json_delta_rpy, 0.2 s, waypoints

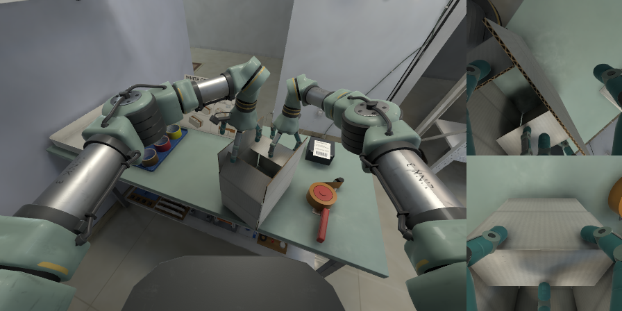R 644 -184 192, -13 11 -99, -94 -33 9, 100, tips 0 -58 147, 50 29 147, -51 29 146. L 587 -18 276, 8 11 -99, 65 75 14, 134, tips 0 73 147, 70 -37 145, -63 -37 147. Base. Head 0 46. Camera 108 -1 708, 69 0 -72, 0 -100 0

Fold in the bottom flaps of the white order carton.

{"right": {"position": {"x": 0.1, "y": 0.4, "z": -0.5}, "rotation": {"roll": -0.1, "pitch": 0.0, "yaw": 0.1}, "grip": 0.70, "thumb": {"thumb_x": 0.0, "thumb_y": 0.7, "thumb_z": 0.0}, "index": {"index_x": -0.7, "index_y": 0.1, "index_z": -0.2}, "middle": {"middle_x": 1.4, "middle_y": -0.6, "middle_z": 0.0}}, "left": {"position": {"x": 21.1, "y": -17.7, "z": -31.2}, "rotation": {"roll": -0.2, "pitch": -0.7, "yaw": 0.0}, "grip": 0.83, "thumb": {"thumb_x": 0.0, "thumb_y": -0.2, "thumb_z": 0.3}, "index": {"index_x": -10.1, "index_y": 0.9, "index_z": 2.5}, "middle": {"middle_x": -0.2, "middle_y": -0.2, "middle_z": -0.1}}, "base": {"forward": 0.0, "left": -0.2, "turn_left": 0.0}, "head": {"pan": 0.1, "tilt": 0.0}}
